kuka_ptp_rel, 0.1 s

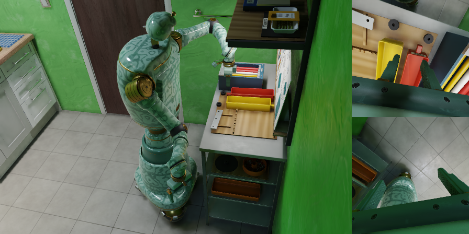R joints 37 -11 67 109 93 139 82, 321 -472 -3, 0 0 -100, -50 -86 0, 110. L joints 93 64 -95 126 115 -102 -78, 389 268 147, 0 0 -100, -14 99 0, 44. Torso joints 323. Base. Camera 712 -1288 1255, -31 69 -65, 94 33 -10

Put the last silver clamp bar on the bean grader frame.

L: PTP_REL {A1 -1.22, A2 -3.57, A3 0.34, A4 0.07, A5 -1.10, A6 -0.25, A7 -4.26}
